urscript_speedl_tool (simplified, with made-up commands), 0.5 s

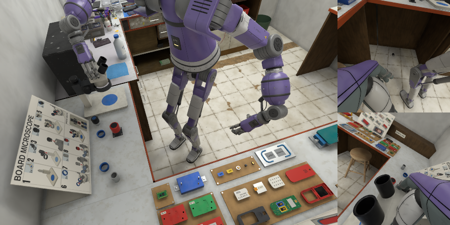R -424 580 799, 8 99 11, 31 8 -95, 96, tips 15 -9 124, 21 104 125, 4 101 125, -12 101 122. L 324 883 641, -9 77 63, 81 -32 50, 96, tips 15 12 123, 21 -106 124, 4 -106 125, -13 -107 122. Base. Camera 1584, -6 77 64, 100 8 0

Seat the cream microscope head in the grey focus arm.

right: speedl(in_tool([-0.001, 0.001, 0.014, 0.00, 0.00, 0.00]), a=5)
right: rq_move(38)
right: set_thumb([0.000, -0.003, 0.000])
right: set_index([-0.002, 0.002, -0.001])
right: set_middle([-0.001, -0.002, 0.002])
right: set_ring([0.000, -0.002, 0.002])
left: speedl(in_tool([0.000, 0.000, 0.000, 0.00, 0.00, 0.00]), a=5)
left: rq_move(0)
left: set_thumb([0.000, 0.000, 0.000])
left: set_index([0.000, 0.000, 0.000])
left: set_middle([0.000, 0.000, 0.000])
left: set_ring([0.000, 0.000, 0.000])
set_base([0.000, 0.000, 0.000])
